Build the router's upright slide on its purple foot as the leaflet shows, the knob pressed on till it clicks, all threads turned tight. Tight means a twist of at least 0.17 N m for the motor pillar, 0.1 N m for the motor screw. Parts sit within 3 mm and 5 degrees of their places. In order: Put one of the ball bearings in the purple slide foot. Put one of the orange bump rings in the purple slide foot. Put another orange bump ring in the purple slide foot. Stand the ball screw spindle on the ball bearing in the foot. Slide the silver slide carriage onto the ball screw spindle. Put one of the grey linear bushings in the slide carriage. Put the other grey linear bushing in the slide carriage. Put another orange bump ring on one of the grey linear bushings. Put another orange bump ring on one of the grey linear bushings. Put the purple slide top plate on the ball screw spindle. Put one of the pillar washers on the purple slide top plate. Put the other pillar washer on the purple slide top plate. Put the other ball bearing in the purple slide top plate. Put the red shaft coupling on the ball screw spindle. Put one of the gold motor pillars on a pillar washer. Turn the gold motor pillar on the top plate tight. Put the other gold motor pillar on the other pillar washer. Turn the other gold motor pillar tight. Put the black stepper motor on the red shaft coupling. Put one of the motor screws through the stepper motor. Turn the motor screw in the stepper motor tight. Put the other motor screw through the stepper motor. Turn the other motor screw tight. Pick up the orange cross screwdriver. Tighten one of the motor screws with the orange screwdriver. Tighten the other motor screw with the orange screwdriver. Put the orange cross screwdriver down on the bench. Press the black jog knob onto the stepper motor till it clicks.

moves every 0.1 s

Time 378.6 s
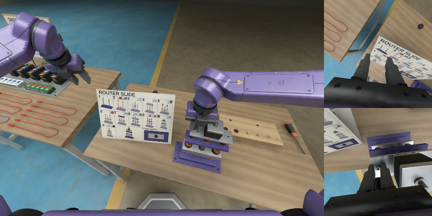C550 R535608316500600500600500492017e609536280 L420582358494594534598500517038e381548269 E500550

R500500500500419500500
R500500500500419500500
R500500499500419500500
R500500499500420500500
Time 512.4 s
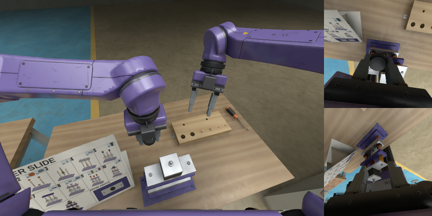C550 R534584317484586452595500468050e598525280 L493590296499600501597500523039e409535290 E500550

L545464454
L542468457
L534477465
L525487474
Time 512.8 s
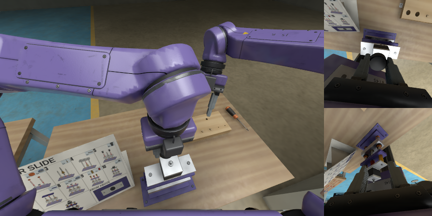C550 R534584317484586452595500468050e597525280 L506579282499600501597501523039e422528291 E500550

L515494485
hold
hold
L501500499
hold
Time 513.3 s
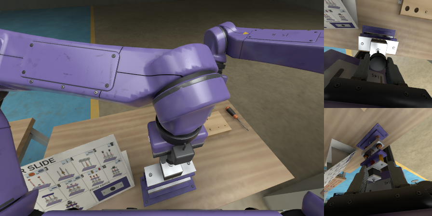C550 R534584317484586452595500468050e598525280 L509578279500600500597500523039e426527291 E500550

hold
L501507499
L500515499
L500525499
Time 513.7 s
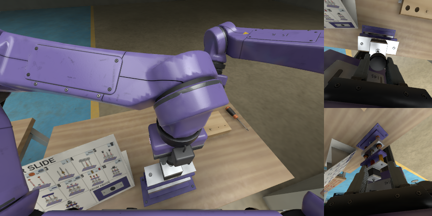C550 R534584317484586452595500468050e598525280 L509581279500600500597500523039e426527292 E500550

L500531499
L500528500499500500500
L500522500
L500516500
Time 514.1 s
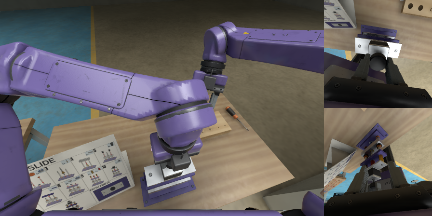C550 R534584317484586452595500468050e598525280 L509589279500600499597500523039e427530294 E500550

L500513500
L500511500
L500511500
hold
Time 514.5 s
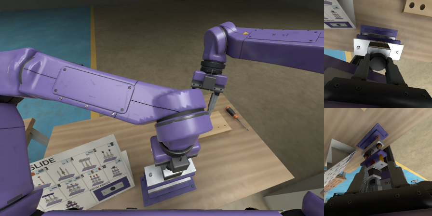C550 R534584317484586452595500468050e598525280 L509592279500600499597500523039e427532295 E500550

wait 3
L500505499
L500508499
L500510499
L500512499
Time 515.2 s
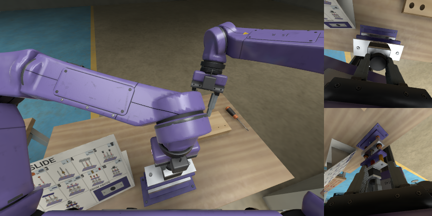C550 R534584317484586452595500468050e598525280 L509593279500600500597500523039e427532296 E500550

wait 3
L501507499
L501503499
L501499499
L501496499
L501495499
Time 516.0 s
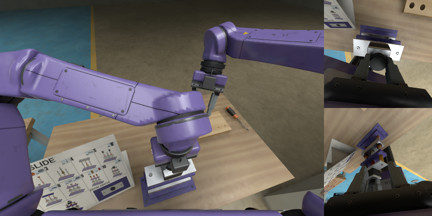C550 R534584317484586452595500468050e598525280 L509593279500600500597500523039e427532295 E500550

hold
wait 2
L501495499500500500515
hold
hold
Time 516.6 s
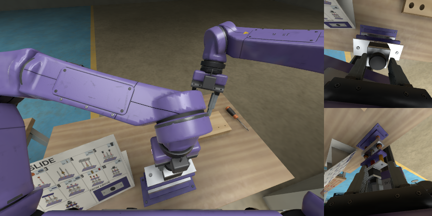C550 R534583317484586452595500468050e598525280 L510592279500600500597500523054e427531295 E500550

hold
L499500500
L499494501
L498486500
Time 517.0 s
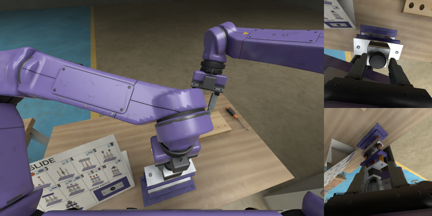C550 R534584317484586452595500468050e598525280 L509591279500600499597500523054e427531295 E500550

L494475500
L487468499
L471469500
L454476500
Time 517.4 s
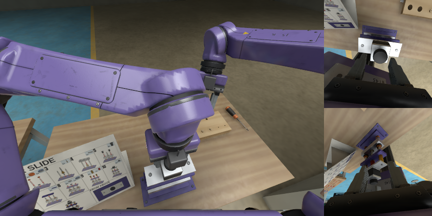C550 R534584317484586452595500468050e597525280 L506583279500600500597500523054e423529292 E500550

L439487500
L430495500
L427500499
L427502499
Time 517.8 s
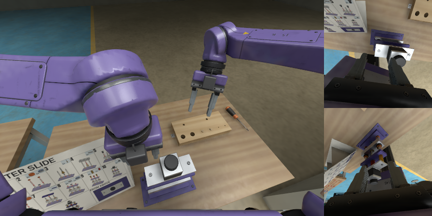C550 R534584317484586452595500468050e598525280 L488580279501600500597499523054e404532285 E500550

L430502499
L435502499
L447502499
L461502499
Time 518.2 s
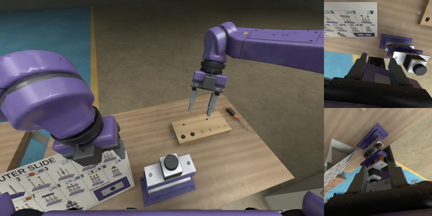C550 R534584317484586452595500468050e598525280 L468580279501600500597499523054e386541272 E500550

L476501499
L488501500
hold
hold
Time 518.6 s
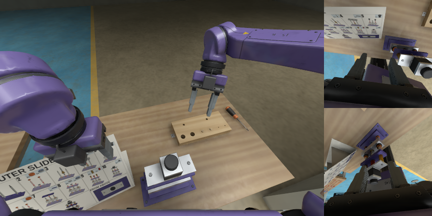C550 R534584317484586452595500468050e598525280 L462580279501600499597500523054e381545267 E500550

hold
hold
hold
hold
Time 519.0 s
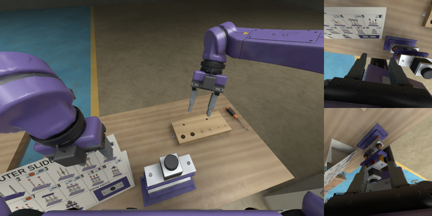C550 R534584317484586452595500468050e598525280 L462581279500600499597500523054e381545267 E500550

hold
hold
hold
hold
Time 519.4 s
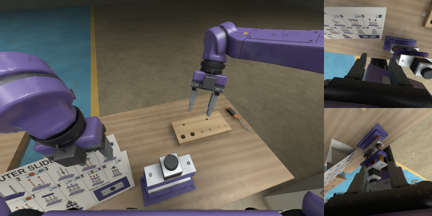C550 R534584317484586452595500468050e598525280 L462581279500600499597500523054e381545267 E500550

done
